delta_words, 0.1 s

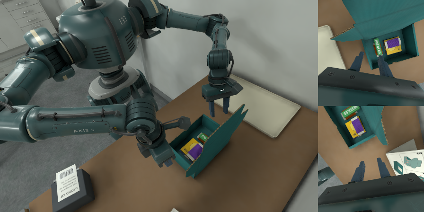R -33 461 208, 16 99 3, 45 -5 -89, 36. L 180 505 399, 10 96 -28, -98 4 -20, 42. Base. Camera 1459, -8 74 66, 99 11 0

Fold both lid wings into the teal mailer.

R right 16 up 5 near 5 ccw 3 L right 17 up 27 away 18 tipaway 4 cw 15 B500500500
